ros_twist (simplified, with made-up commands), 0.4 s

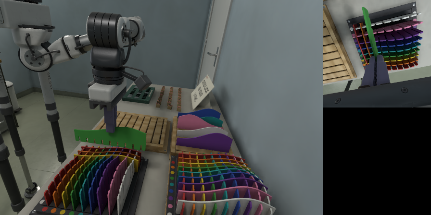R 620 -267 150, 1 0 -100, 1 -100 0, 2. Base. Camera 768 -636 397, -6 90 -43, 99 11 10

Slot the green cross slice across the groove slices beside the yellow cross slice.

twist: {linear: {x: -0.031, y: -0.016, z: -0.046}, angular: {x: 0.00, y: 0.00, z: 0.00}}
gripper: {position: 0.000}
cmd_vel: {linear: {x: 0.000, y: 0.000}, angular: {z: 0.000}}
